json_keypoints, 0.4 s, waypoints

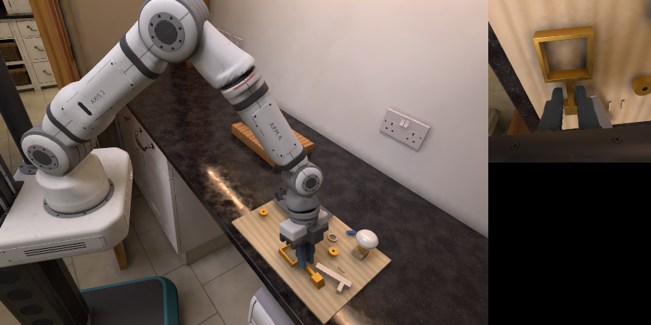R 589 -278 38, 11 -31 -95, 94 33 0, 15. Base. Camera 306 -626 631, 24 76 -60, 97 -25 7
{"arm": {"points": [576.5, -241.2, 151.6, 572.8, -283.5, 38.1, 605.5, -272.1, 38.0]}, "base": [0.0, 0.0, 0.000]}

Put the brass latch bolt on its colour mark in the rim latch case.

{"arm": {"points": [577.3, -244.6, 141.7, 573.8, -287.0, 28.1, 606.5, -275.6, 28.1]}, "base": [0.1, 0.0, 0.000]}
